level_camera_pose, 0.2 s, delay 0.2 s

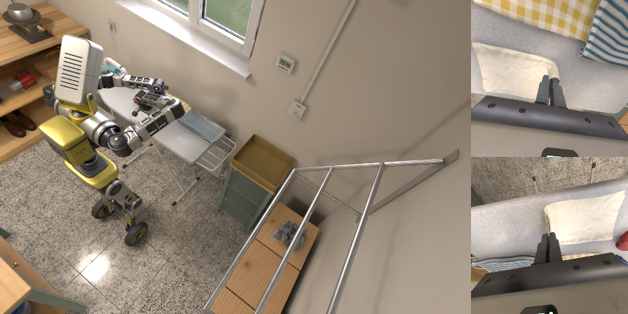R -306 1222 1114, 17 97 15, -85 7 52, 3. L -259 1223 1190, 8 100 -1, 85 -7 -52, 5. Base. Camera 2195, 14 80 58, 98 -18 0
R423806528517597515415507552003 L435806547508600499585493448005 B500500500

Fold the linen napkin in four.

R411804536521597513415512551000 L423804555512599496585488449004
